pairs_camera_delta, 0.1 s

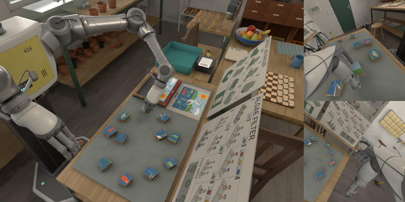R -275 121 573, -1 71 70, 89 33 -32, 104, tips 9 -10 133, 25 112 135, 7 113 135, -11 113 131. L -32 40 1038, -26 62 74, 33 -66 67, 24, tips 15 -23 122, 17 -77 123, 7 -49 68, -11 -46 60. Base. Camera 835, 1 -71 -70

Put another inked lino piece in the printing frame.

R: position x=+0 y=+0 z=+0 | L: position x=+6 y=-13 z=+13 rotation rx=-0.3 ry=-6.9 rz=-7.2 grip=-15 thumb thumb_x=+1 thumb_y=-12 thumb_z=-2 index index_x=+1 index_y=+12 index_z=-3 middle middle_x=+0 middle_y=+0 middle_z=+0 ring ring_x=+0 ring_y=+1 ring_z=+1 | base forward=+0 left=+0 turn_left=+0.0
